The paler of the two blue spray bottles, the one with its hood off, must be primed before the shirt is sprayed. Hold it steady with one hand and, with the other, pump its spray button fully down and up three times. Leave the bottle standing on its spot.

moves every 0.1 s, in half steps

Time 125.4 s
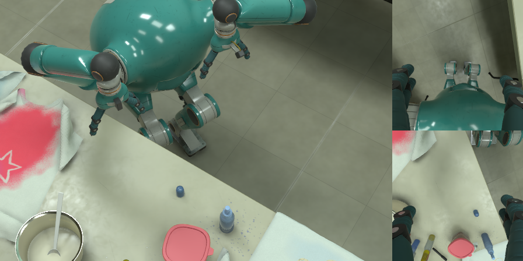C558 R433878489499600500584501554126t500425646i512574647m488574647e377856525 L507889544500600501416500446126t500575645i512426647m488426647e563866576

Rt500501500i500499500m500499500 Lt500499500i500501500m500501500
R496506499499500498500t500509500i500491500m500491500 L501500496498502500500t500491500i500509500m500509500
R491516496498498493500t500512500i500488500m500488500 L502502490494504499500t500488500i500512500m500512500
R482530489496496484500t500511500i500489500m500489500 L503506480488506499500t500489500i500511500m500511500
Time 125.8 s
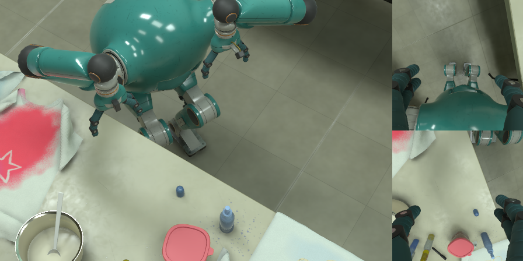C558 R431880489503600498584498555112t500435646i512564647m488564647e375858524 L507889542500600498415499448113t500565646i512436647m488436647e563866576

R477544484492494475500t500508499i500490499m500490499 L504510470482510499500t500491500i500511500m500511500
R478550480489492470500t500507500i500489500m500489500 L505514458478514498500t500493500i500511500m500511500
R486550476487490470500t500506500i500489500m500489500e434606444 L507516448474516497500t500494500i500511500m500511500
R495544472488490472500t500506500i500488500m500488500e458616429 L509516442471518499500t500494500i500510500m500510500
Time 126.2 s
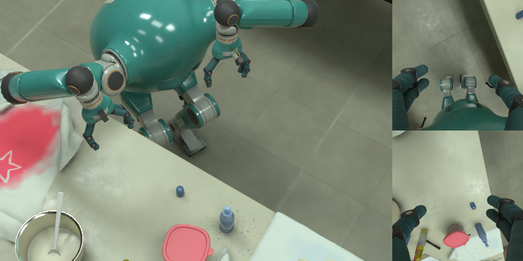C558 R427890484525596491578485560091t500443646i512551647m488551647e359876515 L509892532500598480410492458092t500557646i512448647m488448647e566869576

R509534471489490477500t500507500i500489500m500489500e496614412 L510516443473516499500t500494500i500504500m500504500
R516526471489490479500t500508500i500489500m500489500e531622396 L510518443476516498500t500493500i500503500m500503500
R521522466487492478500t500508500i500488500m500488500 L510520437474516497500t500501500i500502500m500502500
R529520460487492478500t500508500i500488500m500488500 L510524428471518499500t500494500i500509499m500509499
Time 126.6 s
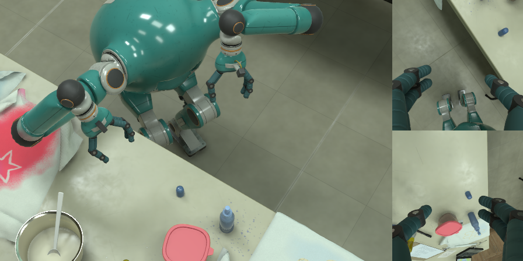C558 R431895477542589485571478567069t500452646i512538647m488538647e363902495 L511896518498592462405486472083t500552646i512452647m488452647e569875574

R540512457488492482500t500509500i500488500m500488500 L511524424469518498500t500497500i500501500m500501500
R551506455487490484500t500509500i500489500m500489500 L513524425468518498500t500494500i500503500m500503500e522534502
R559500453487490486500t500510500i500495500m500495500 L511526424468518498500t500499499i500497500m500497500
R568496451488492491500t500512500i500496500m500496500e514476495 L511526426469518498500
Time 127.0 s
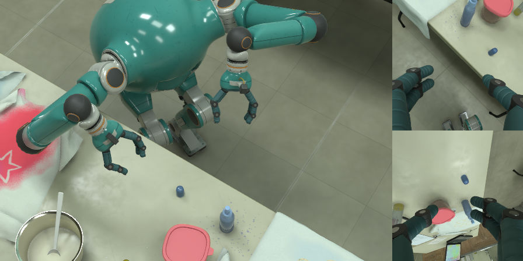C558 R443896467553583480563477574048t500463646i512527647m488527647e366906491 L513902501493581442402483489075t500547646i512455647m488455647e573882573

R570494454489494493500t500512500e535486478 L509524432471518499500
R568492460491492496500t500504499i500494499m500494499 L509522438474516497500
R570492460492492498500t500504500i500499500m500499500 L508522438474516497500i500499500m500499500
R581490457491494502500t500503500 L508526430471516499500
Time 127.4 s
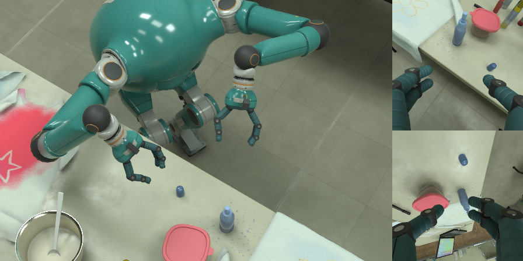C558 R458895457556580478559480579036t500471646i512524647m488524647e378905484 L515907487486569429401485504077t500548645i512454646m488454646e577891573

R592490455490494506500 L509528426469518500500
R598490455492492508500 L509530424468518498500
R600492455495492513500 L507530425468518498500
R600496457496492516500 L506530429469518498500
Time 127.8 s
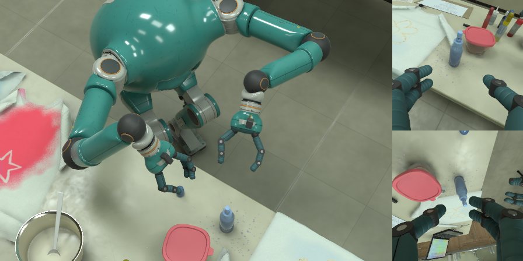C558 R479893447551584478555488583035t500473646i512525647m488525647e402902476 L516913470476551418403489521078t500548645i512453646m488453646e579903570

R599498459497492518500e600448503 L504530435469518498500e501534494
R594502462499492520500e591432515 L503528441469518498500e500548492
R586504464499494520500e593432526 L500524451471516499500
R576510470499494520500 L500528459475514500500
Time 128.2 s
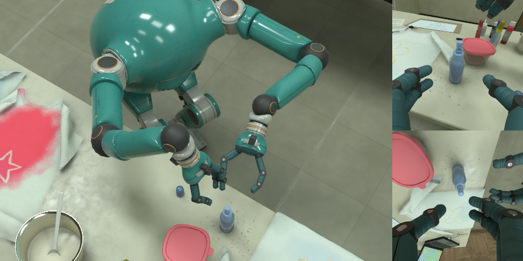C558 R499894439538590481551497586035t500473646i512525647m488525647e424889479 L516919458466534412406496535078t500548645i512453646m488453646e579914568

R557510477500496516500 L497520470482512499500
R538508487501498511500 L497512481488508499500
R521506491500498506500 L497508489492504500500
R509504496
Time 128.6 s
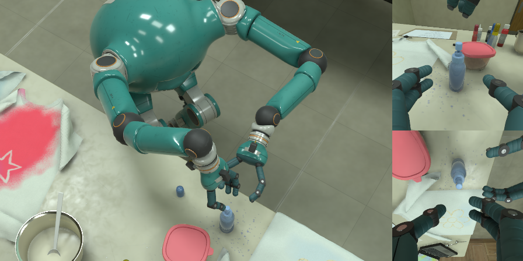C558 R506896436531593482549500587035t500473646i512525647m488525647e440884485 L516921454461526412408500540078t500548645i512453646m488453646e578919567

R502500499
hold
hold
R500504500t500506500i500495500m500495500 L495516488t500495500i500505500m500505500
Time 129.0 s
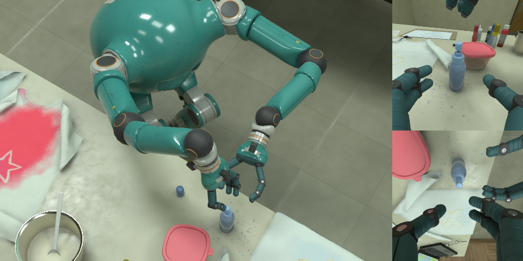C558 R506896436532593482549500587035t500474646i512525647m488525647e440883485 L516921454461526412408500540078t500548645i512453646m488453646e578920567

R500506502501500502500 L489530477
R500510502t500506500i500494500m500494500 L483538463i500505500m500505500
R501514502501500502500t500506500i500494500m500494500 L481534454t500495500i500505500m500505500
R500518502501502502500t500506500i500494500m500494500 L478530449t500495500i500505500m500505500
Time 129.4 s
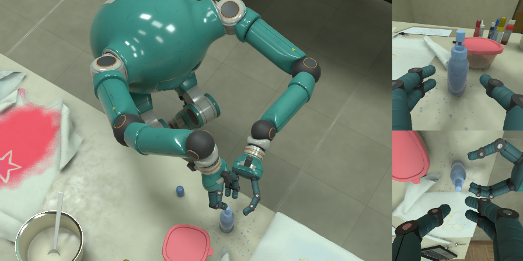C558 R506898436530594483549500587020t500481646i512518647m488518647e440885484 L512929446461526412408500540066t500542645i512459646m488459646e573924562

R500518502501502502500t500506500i500494500m500494500 L477522451500500498500t500495500i500505500m500505500
R500518502501500502500t500506500i500494500m500494500 L483514463t500495500i500505500m500505500
R500518502503500503500t500506500i500494500m500494500 L489508477t500495500i500505500m500505500
R501518502503500503500t500506500i500494500m500494500 L497506489t500495500i500505500m500505500
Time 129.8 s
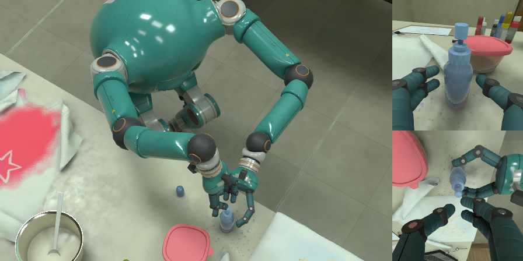C558 R506902437528595484550500587006t500488646i512512647m488512647e439887483 L509932439461527412409501540054t500536645i512465647m488465647e566924556

R501518502501500504500t500506500i500494500m500494500 Lt500495500i500505500m500505500
R500518500t500506500i500494500m500494500 Lt500495500i500505500m500505500
R498516500501500502500t500502499i500498499m500498499 Lt500496500i500505500m500505500
R500512500t500506497i500495498m500495498 L500500500t500496500i500505500m500505500
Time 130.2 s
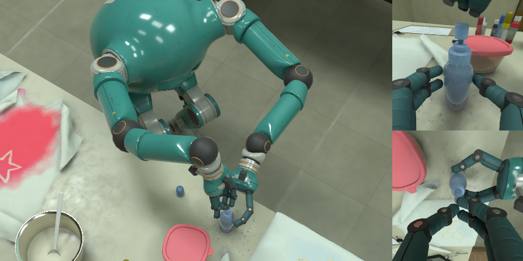C558 R506906437526595485550500587000t500494645i512506647m488506647e439889482 L509932438461527412408501540044t500531645i512470647m488470647e566924555

R502506500t500510495i500492496m500492496 Lt500496500i500505500m500505500
Rt500512495i500490496m500490496 Lt500496500i500505500m500505500
Rt500508497i500493498m500493498 Lt500496500i500505500m500505500
Rt500501500i500499500m500499500 Lt500498500i500502500m500501500
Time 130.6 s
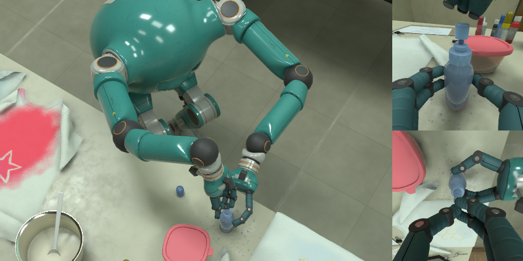C558 R506906437526595485550500587000t500497644i512504646m488504646e439889482 L509932438461527412408501540038t500529646i512474647m488474647e566924555

Lt500494499i500504499m500504499
Rt500501500 Lt500489497i500508498m500508498
Lt500488496i500509497m500509497
Lt500487496i500510497m500510497
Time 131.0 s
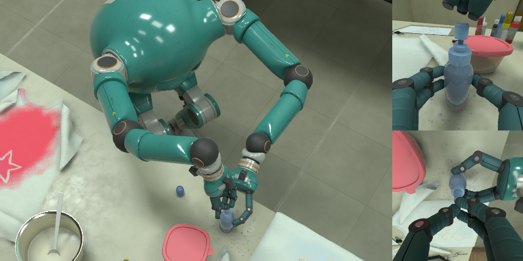C558 R506906437526595485550500587000t500496645i512505646m488505646e439889482 L509932438461527412408501540035t500527645i512475647m488475646e566924555

hold
hold
Rt500501499
hold
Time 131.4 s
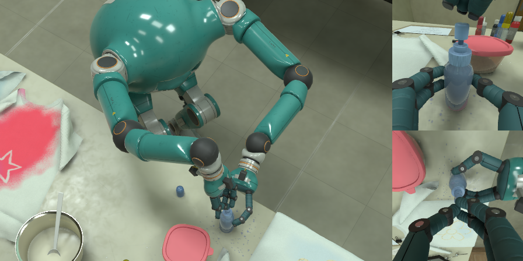C558 R506906437526595485550500587000t500496645i512505646m488505646e439889482 L509932438461527412408501540035t500527645i512475646m488475646e566924555

hold
Rt500502499i500498499m500498499
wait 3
R500512502
R498524501
R498530500
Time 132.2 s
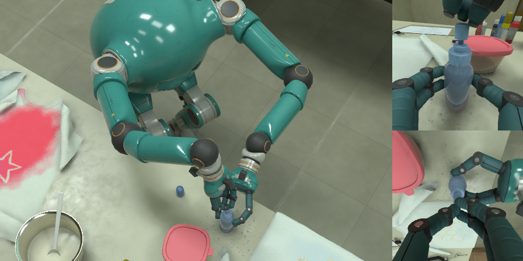C558 R506908438526595485549500587000t500496645i512504646m488504646e438891481 L509932438461527412408501540035t500527645i512475646m488475646e566924555

R500534498t500504499i500497500m500496499
R500534498501500502500t500508496i500494498m500493497
R501532496t500510495i500492497m500491496
R501534494
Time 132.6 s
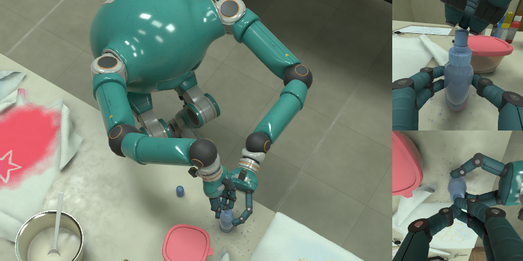C558 R505910438526595484549500587000t500498643i512504646m488504646e436892480 L509932439462527412408501540035t500527645i512475646m488475646e566924555

hold
hold
hold
R503516497
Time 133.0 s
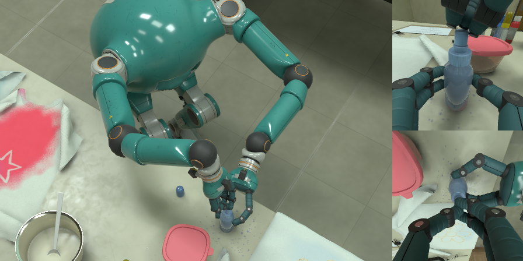C558 R505910438526595485549500587000t500500641i512504646m488504646e436893480 L509932439461527412408501540035t500527645i512475646m488475646e566924555

R503504497 L500502498
R503490497t500506498 L500502498
R502482499
R500484498
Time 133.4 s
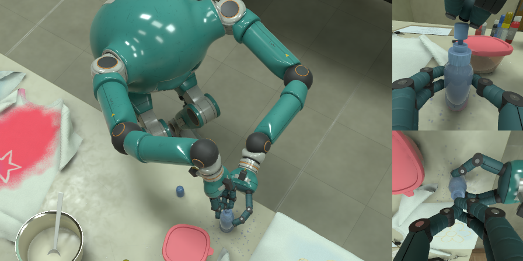C558 R506908437525596486550500587000t500499643i512503646m488503646e438890482 L509932438461527412408501540035t500527645i512475646m488475646e566924555

R500490500t500506497i500493497m500493497 L500504500
R500510500t500507497
R502528499
R500536498t500506497
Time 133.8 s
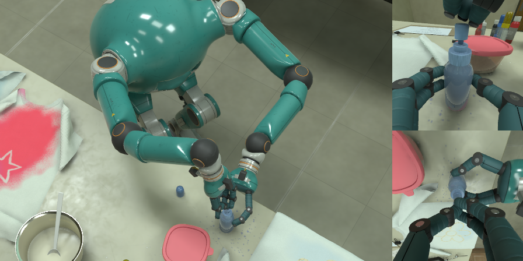C558 R506908438525596485549500587000t500499643i512503645m488503646e438891481 L508932438461527412408501540035t500527645i512475646m488475646e566924555

R501540496t500506497i500494498m500494497
R500536494t500507497m500493497
Ri500494498m500492496
R500520492
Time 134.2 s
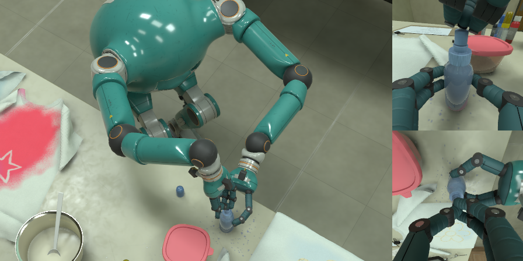C558 R506910438527595485549500587000t500499643i512502644m488503646e436892480 L508932438461527412408501540035t500527645i512475646m488475646e566924555

R500508494
R501492496
R499482496t500507496
R499486496t500507497i500494498m500493497
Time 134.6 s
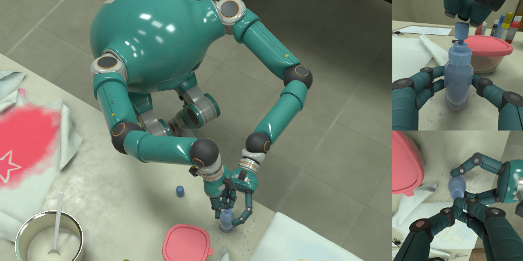C558 R506908438525596486550500587000t500499643i512503645m488503646e438890482 L508932438461527412408501540035t500527645i512475646m488475646e566924555

Rt500505498i500494498m500494498
R500510500
R502528499t500503499i500496499m500495498
R500536498t500502499i500497499m500497498
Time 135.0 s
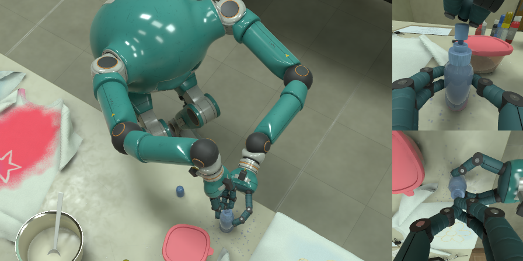C558 R506908438525596485549500587000t500499644i512502645m488503647e438891481 L508932438461527412408501540035t500527645i512475646m488475646e566924555

R501540496t500502499
R501536494m500496498
R501532494t500507497i500495499m500493497
R501522494t500508496i500494498m500491496
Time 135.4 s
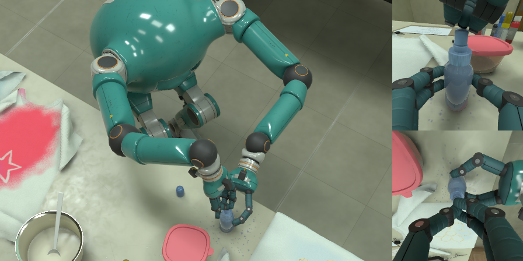C558 R506910438527595485549500587000t500498643i512502644m488503646e436892480 L508932439462527412408501540035t500527645i512475646m488475646e566924555

R501508494m500492496
R501492496i500494498
R500480498
R500480498
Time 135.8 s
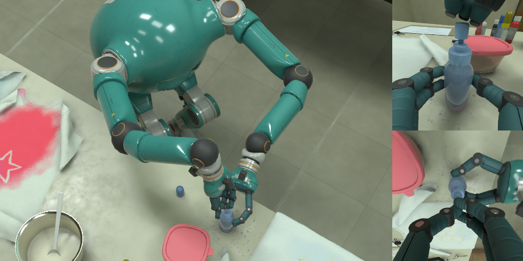C558 R506907438525596486550500587000t500499643i512502645m488503646e438890482 L508932438461527412408501540035t500527645i512475646m488475646e566924555

R500480500t500506497i500494497m500494497
hold
hold
R500500498
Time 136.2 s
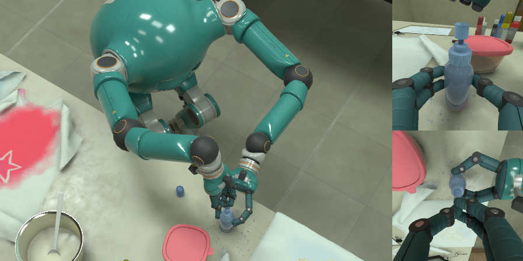C558 R506905438525596485549500587000t500499643i512502645m488503646e440888483 L508932438461527412408501540035t500527645i512475646m488475646e566924555

hold
Rt500504499i500496499m500495498
Rt500498501i500500501m500499500
Ri500501501m500501500
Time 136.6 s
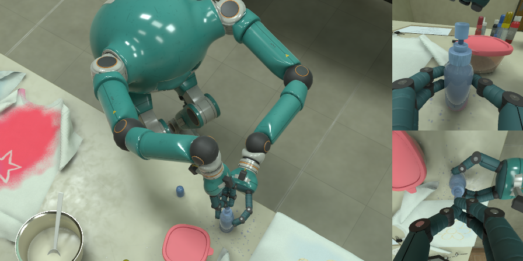C558 R506905437525596485550500587000t500498644i512503646m488503646e440888483 L508932438461527412408501540035t500527645i512475646m488475646e566924555

Rt500497501i500501500
hold
Rt500499500
hold
Rm500499500
Lt500490497i500508498m500508498
R500496500t500491502i500508501m500507501 Lt500496499i500503499m500503499
R498492500t500471504i500521503m500520503 Lt500501500i500499500m500499500
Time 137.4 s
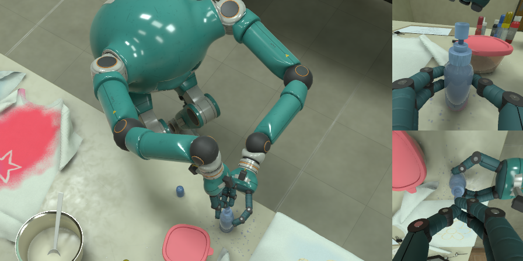C558 R505904437525596485550500587000t500496644i512504646m488505647e440888483 L508932438461527412408501540036t500527645i512475646m488475646e566924555

R494484500499500498500t500460503i500542502m500542501 Lt500502500i500498500m500498500
R489478503497500497500t500462499i500535500m500535500 Lt500503500i500497500m500497500
R483472504 L501500504t500504500i500496500m500496500
R478472505497502497500t500488498i500513498m500513498 L506496510t500510500i500489500m500490500
